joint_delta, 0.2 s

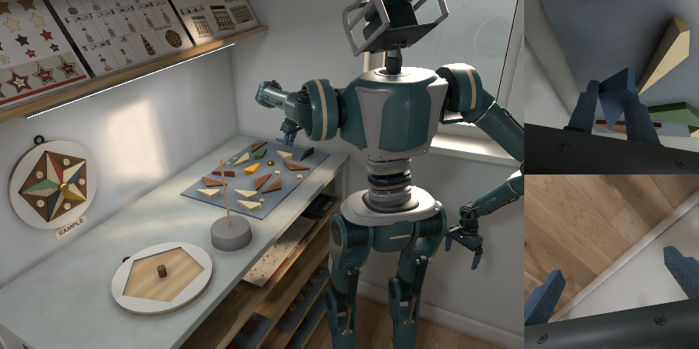R joints -44 38 -21 91 -163 37 -81, 39 -334 630, 0 2 -100, 95 33 1, 110. L joints 86 20 -118 61 77 -58 84, 634 206 926, 32 20 -93, -54 84 -1, 28. Torso joints 505. Base. Camera -1056 490 1700, 87 -8 -48, -13 -99 -8

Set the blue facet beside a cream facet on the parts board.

R499501501503500502501500 L519513476593476485597495 T499 B500500500
